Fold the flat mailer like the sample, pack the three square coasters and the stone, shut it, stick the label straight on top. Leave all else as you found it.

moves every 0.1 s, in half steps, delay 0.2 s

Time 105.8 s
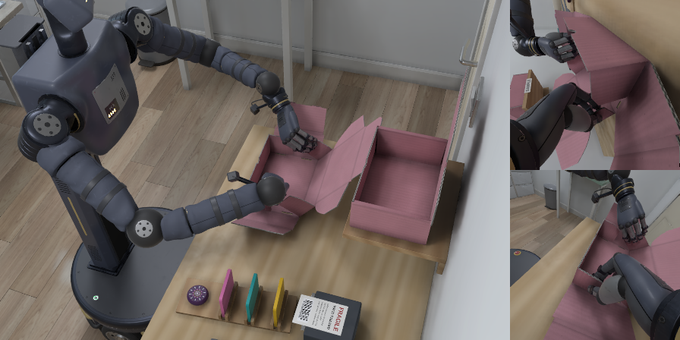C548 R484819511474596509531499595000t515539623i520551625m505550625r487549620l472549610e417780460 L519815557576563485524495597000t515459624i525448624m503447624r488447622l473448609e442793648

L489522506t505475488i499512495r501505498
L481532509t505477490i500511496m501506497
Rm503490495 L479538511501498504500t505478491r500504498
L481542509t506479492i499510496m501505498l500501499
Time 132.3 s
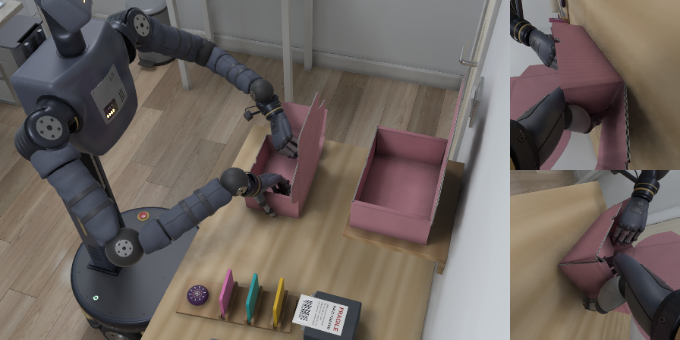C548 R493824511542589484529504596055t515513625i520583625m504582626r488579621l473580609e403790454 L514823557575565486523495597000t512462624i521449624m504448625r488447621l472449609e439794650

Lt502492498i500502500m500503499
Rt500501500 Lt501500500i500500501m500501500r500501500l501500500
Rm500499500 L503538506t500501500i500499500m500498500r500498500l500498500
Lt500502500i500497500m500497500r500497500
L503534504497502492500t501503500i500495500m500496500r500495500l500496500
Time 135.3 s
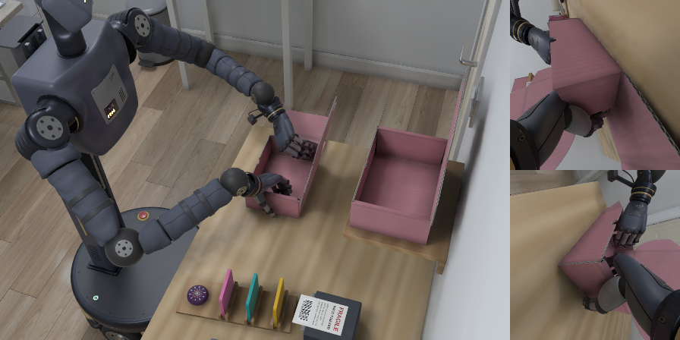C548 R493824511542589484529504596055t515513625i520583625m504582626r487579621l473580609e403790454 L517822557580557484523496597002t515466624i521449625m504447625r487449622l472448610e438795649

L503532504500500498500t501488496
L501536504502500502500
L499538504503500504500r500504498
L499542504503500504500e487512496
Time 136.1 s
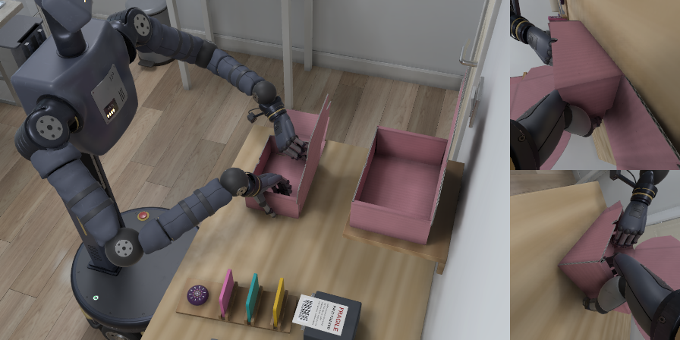C548 R493824511542589484529504596055t515513625i520583625m504582626r487579621l473580609e403790454 L516824557576564485524495597000t513463623i520449624m504448624r487448622l472448610e439795648

hold
R506510497512502498500t501508499i501497500m500497499r500499500
R507504495527502494500t501521497i501490500m500494499r501497500
R509498491531500490500t502532492i500483499m500490498r501495500
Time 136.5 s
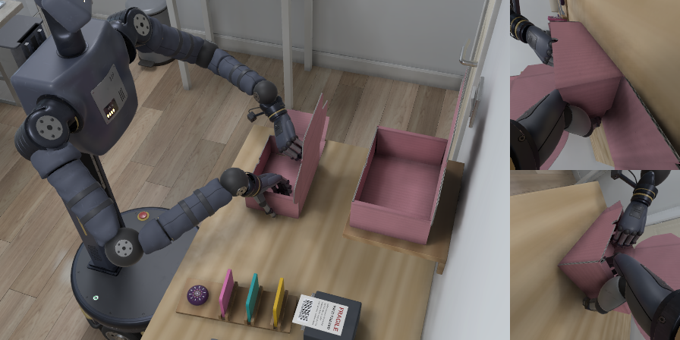C548 R493824511542589485529503596054t515513625i520583625m504582626r487579621l473580609e403790454 L516824557574565485524495597000t512463623i520449624m504448624r487448622l472448610e440795648

R509492489529500490500t502530491i500484498m500490498r501495499 Lr501503499
R511490494525500493500t503531489i500483496m500486497r500495499l500498500
R512488498517500494500t503530489i500485496m500490498r500496499l500491500
R512488500509500493500t503530488i500488497m500491499r500497500l500490500
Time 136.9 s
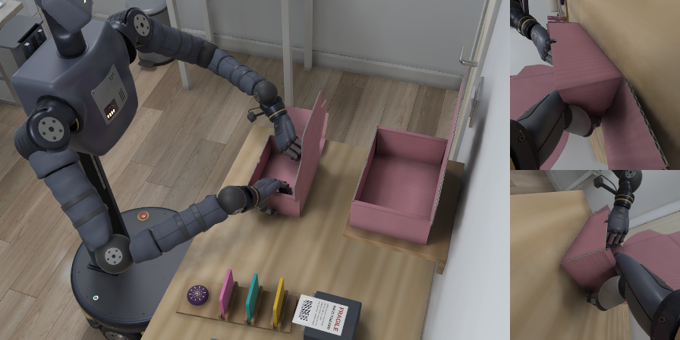C548 R494824509547588503530481594027t516529623i521569624m504572624r488574621l473580609e397793452 L516824556574566486524494597000t513463623i520449624m504448624r487449622l472448610e440795648

R510488501503500494500t503532486m500494499r500497500l500490500
R508492503499500494500t503530487i500493499m500494500l500493500
R509494507493500493500i499492498m500494499r500497500l500495500
R511494505491500493500t502528487i499492498m500494499l500498500
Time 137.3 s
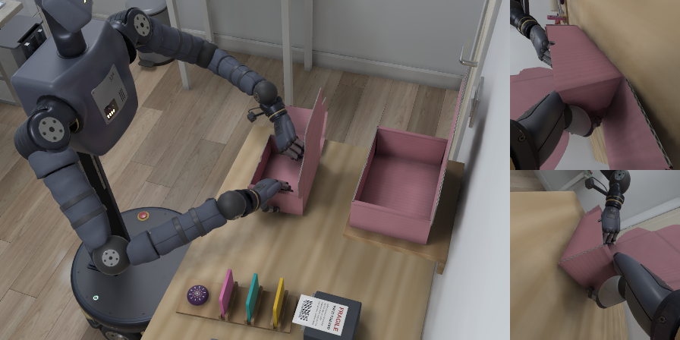C548 R495821508549587507530476592011t516536622i521560622m504562622r488570621l472569609e395793451 L516824557574566486523494597000t513462622i520448624m504449623r488451621l472448610e440795648

R510494503489500493500t502529486i499492497m500493498r500497500l500498500 L501536504
R510498503487500494500i500492497m500493498l500497500
R510500503487500492500i500491497m500492497r500498500
R508500501487500492500t501527487m500492497r500498500
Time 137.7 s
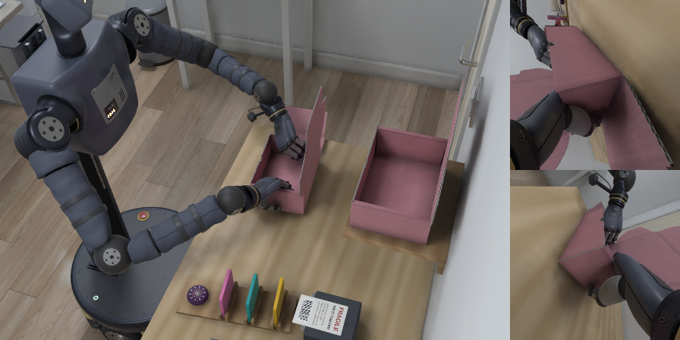C548 R496820507551586500530482594006t517539622i520558623m504560623r488567621l473567609e396793451 L516824557574566486523495597000t513462622i520448624m504449623r488451621l472448610e440795648

R508502499485502492500i499490497m500491496r500498500l500496499
R508502499487502492500i499489496m500489496r500498500
R508502499489502491500i499487495m500488495r500497500
R508504497491502491500t500526487
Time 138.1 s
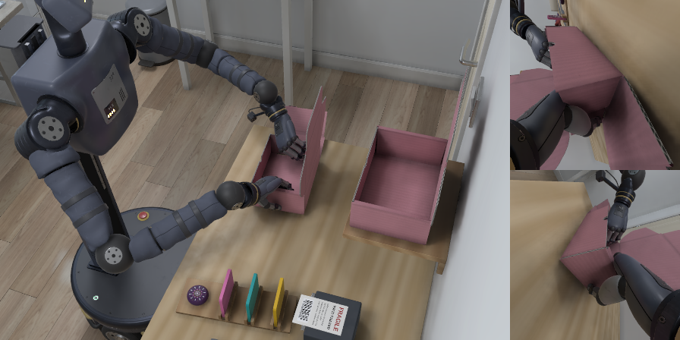C548 R496820507552585494530489595005t518541622i521559624m504561624r488565621l473566609e397791451 L516824557574566486523495597000t513462622i520448624m504449623r488451621l472448610e440795648

R508502497491502493500
hold
Rm501488495r500498499l501498500
hold
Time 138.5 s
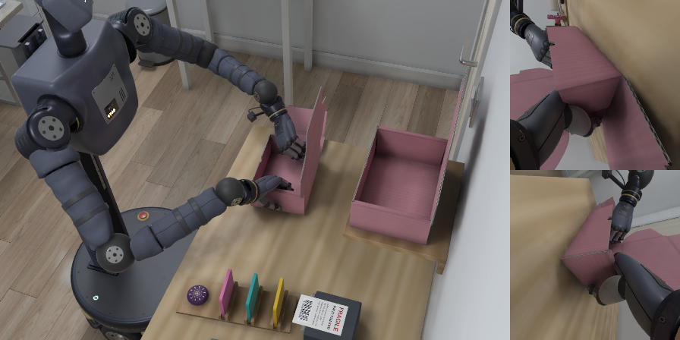C548 R496821507553584489530493595004t517540622i521558624m504560624r488563621l472565609e398791451 L516824557574566486523495597000t513462622i520448624m504449623r488451621l472448610e440795648

Rt500527487m501487494
R507502495
R499506496501504496500
R494512497505506495500
R490516497506508497500
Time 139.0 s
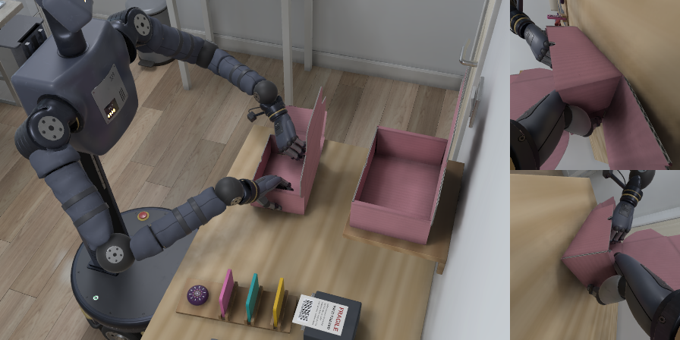C548 R496821507553584489530493595004t517540623i521559624m505560625r488563621l473564609e398791451 L516824557574566486523495597000t513462622i520448624m504449623r488451621l472448610e440795648

R488518500505506495500t499527487i500488496m500486493
R492520501500504488500
R496520501496502482500
R498526500493500481500
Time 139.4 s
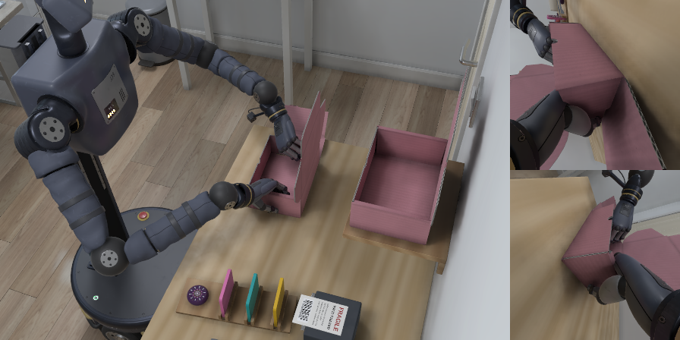C548 R493823506555583490534489593004t517540623i521558624m505560625r488563621l473564609e394794451 L516824557574566486523494597000t513462622i520449624m504448624r488449622l472448610e440795648

R498534500493498481500
R496542499491498479500t503530484i499487495m499492497r500498500l500498500
R496548499491498477500
hold
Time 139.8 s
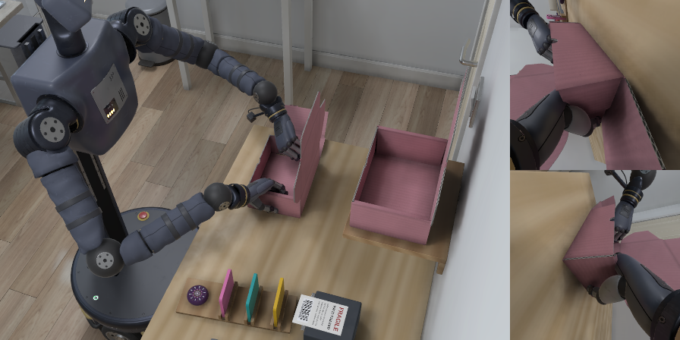C548 R493823507561578488535488593004t517539624i522557624m506559624r488562620l473564609e390796451 L516824557574566487523494597000t513462622i520449624m504448624r488449622l472448610e440795648

hold
hold
hold
Ri498488494r500497499l500498499 Lt502494499i500503499m500501500r500501499
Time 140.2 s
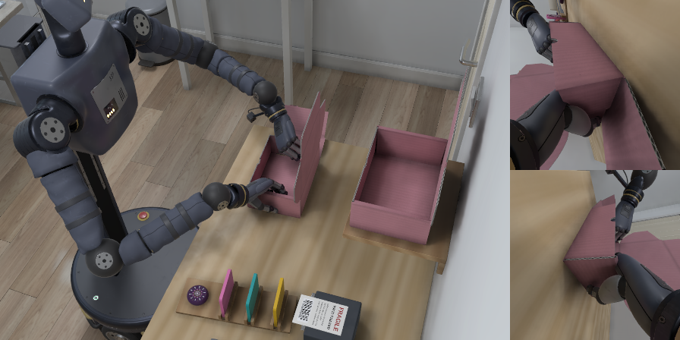C548 R493823507562577487535488593005t518538624i522556624m505559625r488562621l473564609e390797451 L516824557574566487523494597000t513462622i520449624m504448624r488449622l472448610e440795647

L501534504t500501500i500501500m500501500r500501500
Lt500501500i500498500m500498500r500498500l500498500
L501528504t500502500i500497500m500497500r500497500l500497500
R498548498491496481500 L503496504t501503500i500495500m500495500r500496500l500495500
L505460503t501508500i500489500m500489500r501492499l499489500
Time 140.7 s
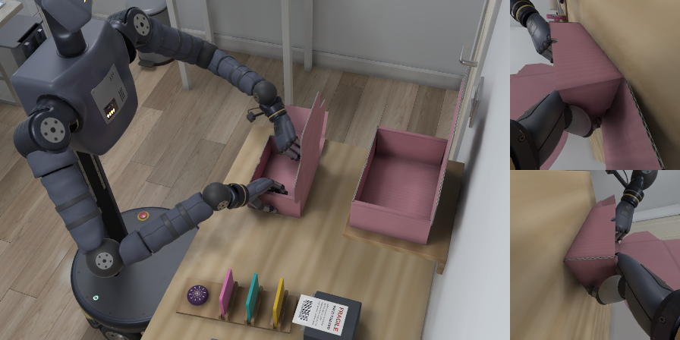C548 R493823507562577487535488593005t517538624i521556624m505559625r488562621l473563609e390797451 L516824557574566487522494597002t512465623i520448624m504447624r487448622l472447610e440795647

R497550496 L508424501t502520501i500482501m500484501r500482500l500481500
L505414503495502497500t502522501i500477501m500481501r500478500l500477500
L508426517497502506500t501514501i501482501m500484501
L516446542498504516500m500489500r500488500l501489499
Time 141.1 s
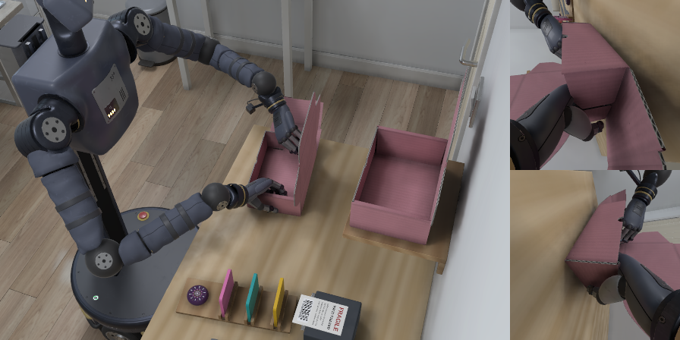C548 R493823507564575486534488593004t517539623i521557623m504558625r488560620l473562609e389797451 L516813558575564486523494597030t514478624i520433625m504433624r488434621l472431610e441792650

L523464567498506527500t500501500m500494500e509454537
L528474587497506535500i500499500r500499500e505458534
L531478597495506537500l500499500
L531480597495506539500r499505500
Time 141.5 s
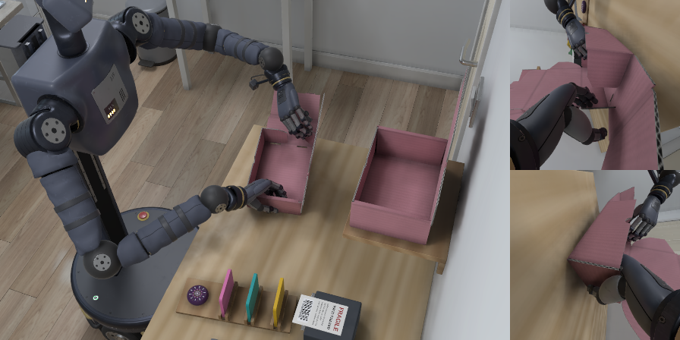C548 R493823507566574487533487594004t517540623i521558623m504559625r488560620l473562608e388798451 L517803568565574482527499596053t514488624i521419625m504419625r488413622l473417609e445784655

L531484593495508539500r499504499
L529486591495508539500r500502500
L528502587496506533500r501500500
L527524579497504525500r500499500
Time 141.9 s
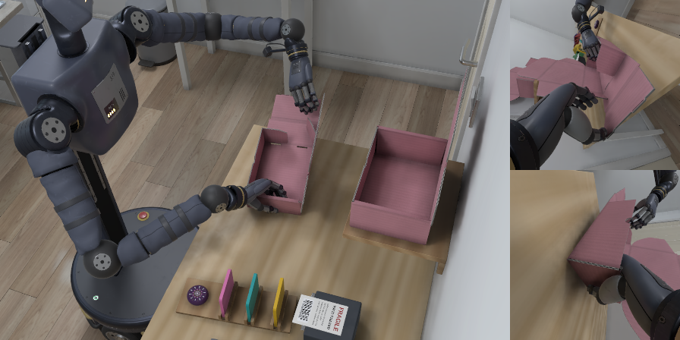C548 R493823507566574487532487594004t517540623i521558623m504559625r488560620l473562608e388797451 L521798588542588476531511594053t514487624i521419625m504419625r487419621l473416609e447776660

L526558571496502515500
L524576559495500509500
L515558536
L508526511
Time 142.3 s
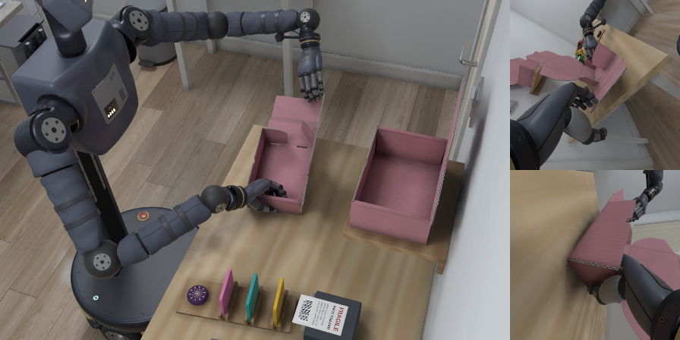C548 R493823507566574487532487594004t517540623i521558623m504559625r488560620l473562608e388797451 L525805605527592471531520593054t514488624i521419625m504419625r487418621l473416609e449774658

hold
hold
hold
hold
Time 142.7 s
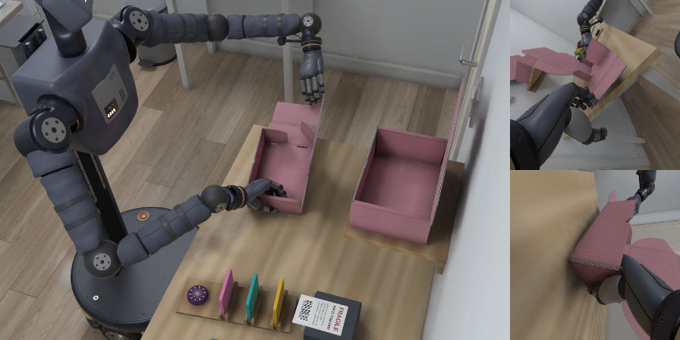C548 R493823507566574487533487594004t517540623i521558623m504559625r488560620l473562608e388797451 L526810608526592470531521593054t514488624i521419625m504419625r487418621l473416609e449776657

L508504497
hold
hold
hold
R500542498491500493500 L503498494
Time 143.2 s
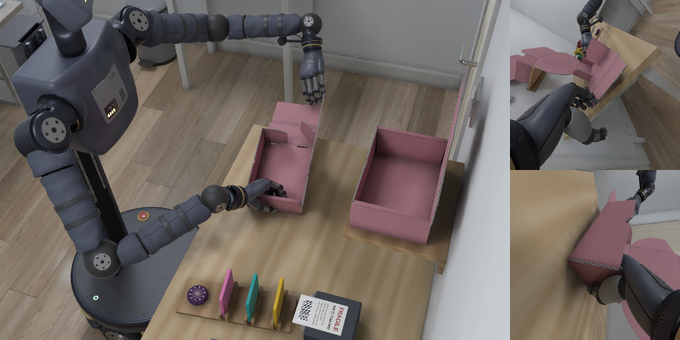C548 R493823507566574487532487594004t517540623i521558623m504559625r488560620l473562608e388797451 L527810608526592471531521593054t514488624i521419625m504419625r487418621l473416609e449776657

R500542500485500494500 L503494490
R500542502481502496500 L503490490
R500542502479502497500 L502490488500498498500
R500542502479500497500 L504494473497488494500
R500542502479500497500 L504498455493476491500
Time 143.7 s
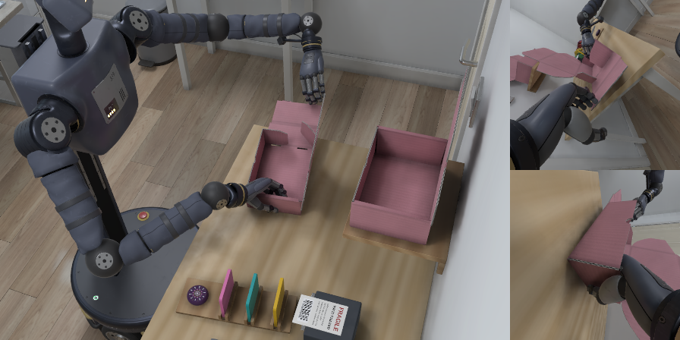C548 R493823508565574483532494594004t517540623i521558623m504559624r488560620l473562608e390797452 L526808606526592471531521593054t514488624i521419625m504419625r487418621l473416609e450775657

R500542500481500496500 L502500443490468489500e465516525
R500542498483500494500 L502500439490466487500
R500542498485500494500 L502500439490466487500
L502502441490468487500
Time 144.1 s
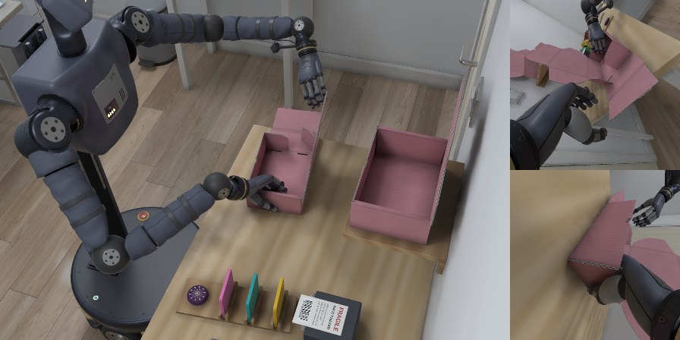C548 R494823508563573474532505595004t517539623i521558623m504558624r488559620l473562608e393797454 L526806598536589472518523596054t514488624i521419625m504419625r487418621l473416609e444778660

R499542496493500493500 L501516447493478491500
L500534454495488495500
L499548462498494498500
L498552468
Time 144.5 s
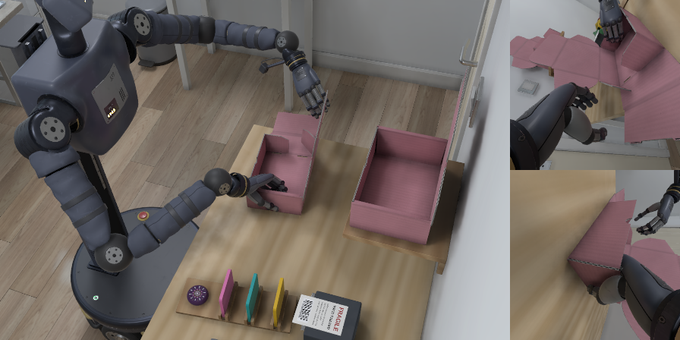C548 R494823509563572471532510594004t517539623i521558623m504558624r488559620l473562608e394797455 L526806587549584476499528596054t514488624i521419625m504419625r487418621l473416609e439781662

L499536480
hold
hold
hold
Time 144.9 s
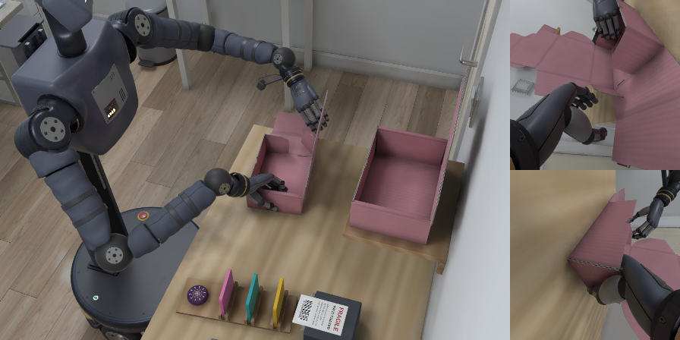C548 R494823509563572471532510594004t517539623i521558623m504558624r488559620l473562608e394797455 L525815580551583477497529596054t514488624i521419625m504419625r487418621l473416609e439786659

L486510498500500500500
L465516495
L456514488
L459510477
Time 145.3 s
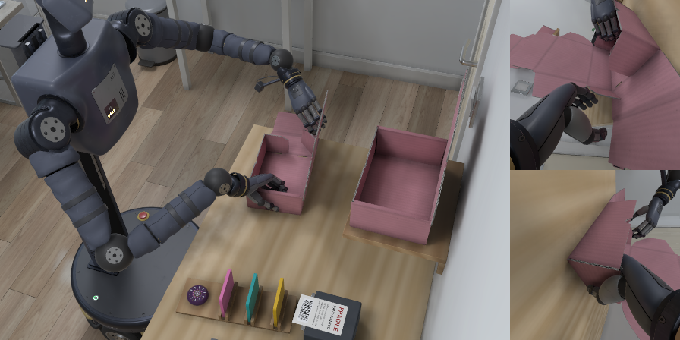C548 R494823509563572471532510594004t517539623i521557623m504558624r488559620l473562608e394797455 L523816580551583476497529596054t514488624i521419625m504419625r487418621l473416609e437786660

L465506466
L470506460
L480504454
L489506451
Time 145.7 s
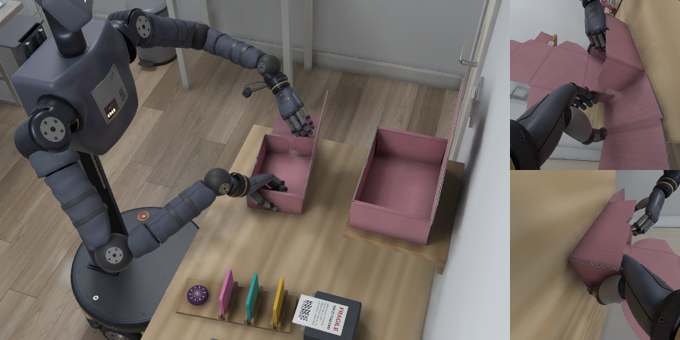C548 R494823509563572471532510594004t517539623i521558623m504558624r488559620l473562608e394797455 L513817575551583477497529596054t514488624i521419625m504419625r487418621l473416609e433787663

L499506450
L507504461m500499501
L508490499
L507472539
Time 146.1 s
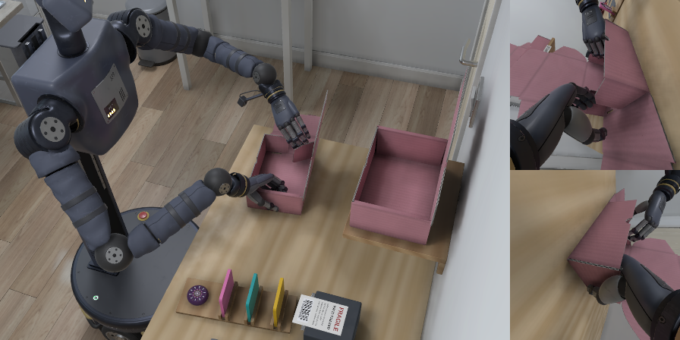C548 R494823509563572471532510594004t517539623i521558623m504558624r488559620l473562608e394797455 L511817565551583477497529596053t514488624i521419625m504419625r487418621l473416609e435790658

L508460555503506504500
L510458547505514507500
L515460534508522513500
L514464526510528515500
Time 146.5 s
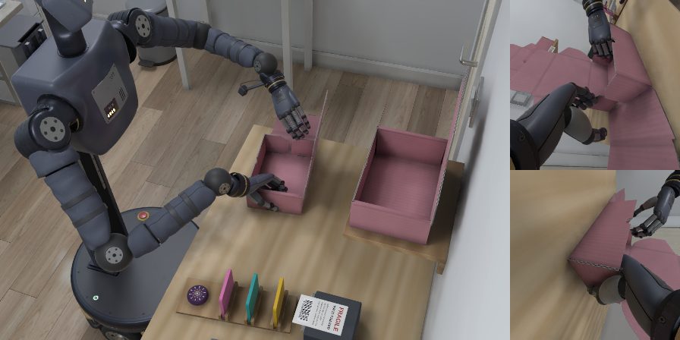C548 R494823509563572471532510594004t517539623i521557623m504558624r488559620l473562608e394797455 L511811572549584476499528596054t514488624i521419625m504418626r487418621l473416609e435786662

L511464523510532515500
L510464527510532515500
L516470542508524513500
L521478564507514509500
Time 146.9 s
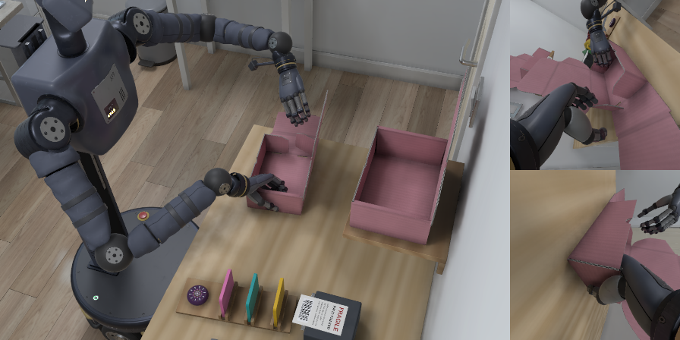C548 R494823509563572471532510594004t517539623i521558623m504558624r488559620l473562608e394797455 L512802578536589473517522596054t514488624i521419625m504418626r487418621l473416609e441779662

L527488583506506503500
L529496593
L529516591502500502500
L528538585
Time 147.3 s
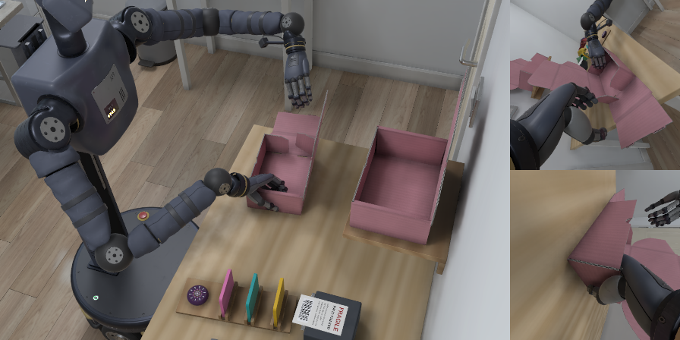C548 R494823509563572471532510594004t517539623i521558623m504558624r488559620l473562608e394797455 L515797593529592474525519595054t514488624i521419625m504418626r487418621l473416609e444774663

L527562577498500502500e491502507
L523570567
L516550540
L508520513500500500500
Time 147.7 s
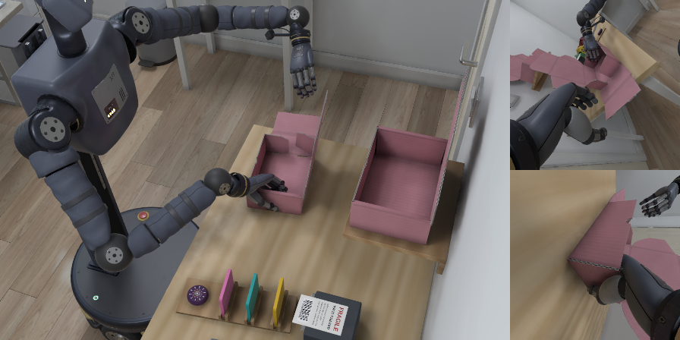C548 R494823509563572471532510594004t517539623i521558623m504558624r488559620l473562608e394797455 L520806611528592473525520595054t514488624i521419625m504418626r487418621l473416609e442772666

hold
hold
L509502460499496504500t501496500i500504500m500505499r500504500l500504500
L514500425497494508500t501488500i500512500m500513499r500512500l500512500
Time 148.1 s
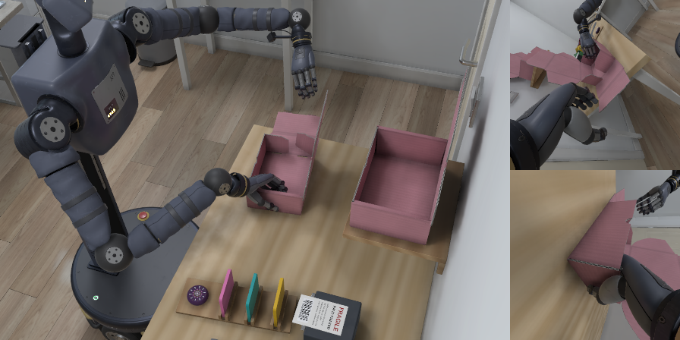C548 R494823509563572471532510594004t517539623i521558623m504558624r488559620l473562608e394797455 L520809615529592472526521594054t514488624i521419625m504418626r487418621l473416609e441774666

L516500407497494508500i500512500r500512500l500512500
L516498407497494506500t500489500i500513500m500512500r500512500l500511500
L514500409497492506500t500491500i500506500m500510500r500510500l500510500
L512500412497492508500t500492500i500506500m500504500r500505500l500505500
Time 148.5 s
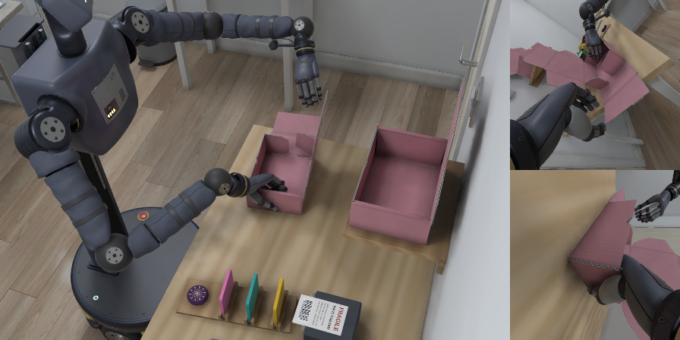C548 R494823509563572471532510594004t517539623i521558623m504558624r488559620l473562608e394797455 L522809600525592471521524595032t515477624i521430626m504430625r487429621l473428609e445776661

L512500414497494508500t500497500i500504500m500504500r500504500l500504500
L511504418497494506500t500497500e525508462
L506520441499496504500t500497499i500503499
L497536464498498502500t500498500i500501500
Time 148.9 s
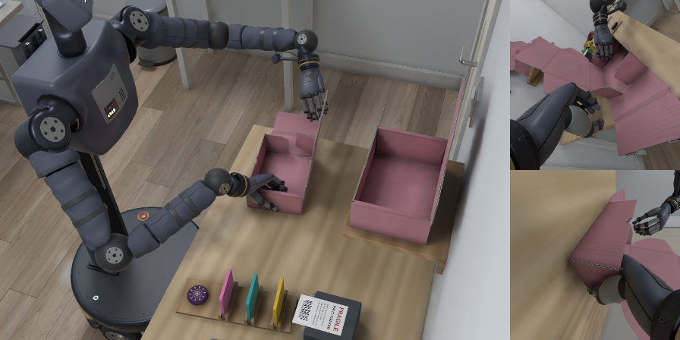C548 R494823509563572471532510594004t517539623i521557623m504558624r488559620l473562608e394797455 L524808582522593471515527595017t515470624i521437626m504437625r487437622l473435609e450780652

L485544478500498502500t500496499i500503499m500501500
L475540481502496500500t500491498i500505499m500503499
L466526472506490499500t499501500i500499500m500499500
L461514463508482501500m500499500
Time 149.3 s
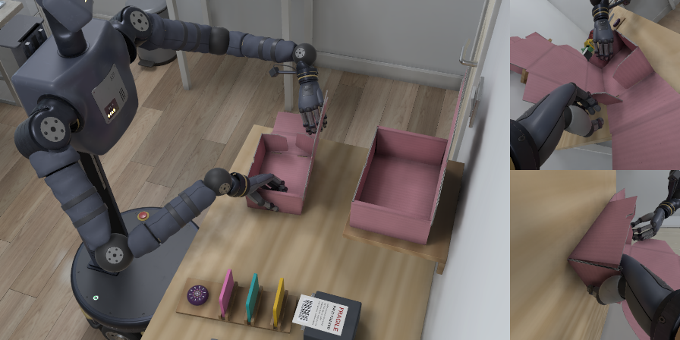C548 R494824509563572471532510594004t516539623i521557623m504558624r488559620l473562608e394797455 L521815574521593471512527595012t516466624i521440625m504439625r487438621l473436609e451783649

L464504460508474501500
L477502465508466501500t500502501
L486502468508464501500
L490502471508464501500
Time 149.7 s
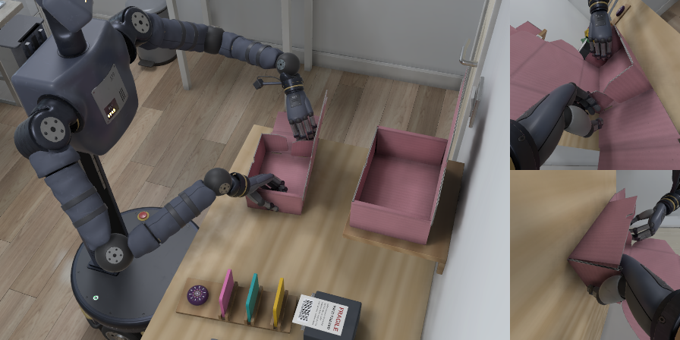C548 R494824509563572471532510594004t516539623i521558623m504558624r488559620l473562608e394797455 L513817568525595479497522598014t515467624i521439625m504439625r487438621l473436609e446784653

L494502473506464501500m500499501
L498504472504464501500
L500504472502462502500
L502504473500462502500
